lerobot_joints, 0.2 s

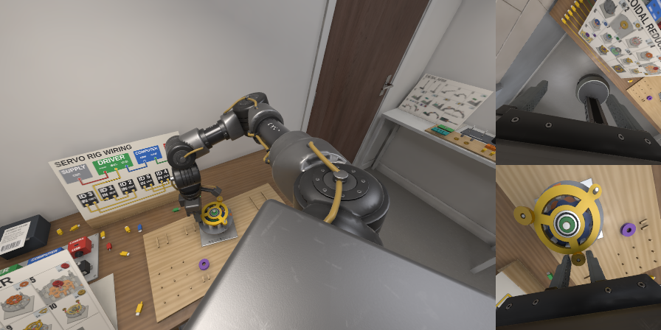R joints 80 49 -102 105 -72 -11 102, 465 -347 126, 0 0 -100, -67 74 0, 29. L joints 131 40 -122 97 -83 30 139, 521 359 445, 0 0 -100, 0 -100 0, 110. Torso joints 853. Base. Head -60 42. Camera 92 -73 756, 37 -64 -67, -87 -50 0
{"right_j1.pos": 80.1, "right_j2.pos": 49.3, "right_j3.pos": -102.1, "right_j4.pos": 104.8, "right_j5.pos": -72.4, "right_j6.pos": -11.2, "right_j7.pos": 102.4, "right_grip.pos": 26, "left_j1.pos": 131.3, "left_j2.pos": 40.0, "left_j3.pos": -122.3, "left_j4.pos": 96.5, "left_j5.pos": -83.4, "left_j6.pos": 29.9, "left_j7.pos": 139.4, "left_grip.pos": 100, "t1.pos": 852.7, "forward.pos": 0.0, "left.pos": 0.0, "turn_left.pos": 0.0, "pan.pos": -60.0, "tilt.pos": 41.9}

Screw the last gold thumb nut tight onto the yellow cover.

{"right_j1.pos": 80.9, "right_j2.pos": 49.4, "right_j3.pos": -102.4, "right_j4.pos": 105.3, "right_j5.pos": -72.6, "right_j6.pos": -10.7, "right_j7.pos": 102.8, "right_grip.pos": 35, "left_j1.pos": 131.3, "left_j2.pos": 40.0, "left_j3.pos": -122.3, "left_j4.pos": 96.5, "left_j5.pos": -83.4, "left_j6.pos": 29.9, "left_j7.pos": 139.4, "left_grip.pos": 100, "t1.pos": 852.4, "forward.pos": 0.0, "left.pos": 0.0, "turn_left.pos": 0.0, "pan.pos": -59.9, "tilt.pos": 41.9}
